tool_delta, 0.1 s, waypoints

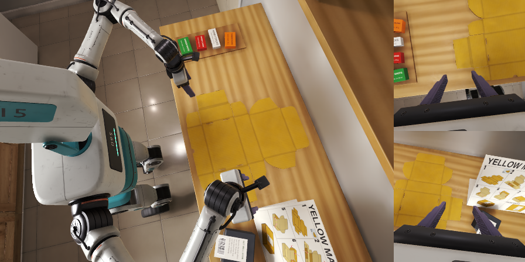R 110 747 38, 37 93 8, 22 0 -98, 84. L -96 862 500, 20 98 5, 22 0 -98, 76. Base. Camera 1852, -7 94 32, 100 8 0

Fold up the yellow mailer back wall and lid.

R519466539500496500500 L519509519499505500460 B500500500
